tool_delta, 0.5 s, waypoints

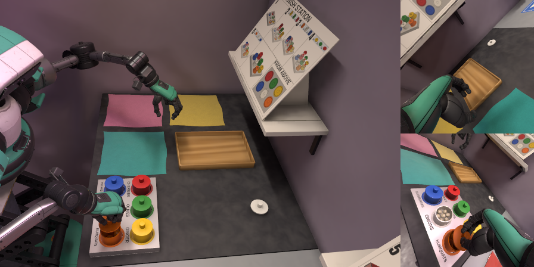R -184 806 564, 0 100 0, 78 -1 63, 8, tips 16 34 124, 24 56 125, 6 58 125, -10 43 56, -22 42 51. L -57 739 991, 1 100 1, -100 1 5, 39, tips 15 -20 124, 24 -74 125, 6 -74 125, -10 -40 66, -22 -39 59. Base. Camera 1694, 6 64 77, 100 -10 0

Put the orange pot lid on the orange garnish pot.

R500500522500500499492t500512496i499496499m500494497r500500500l500500500 L500500500t500500500i500500500m500500500r500500499l500501500 B500500500
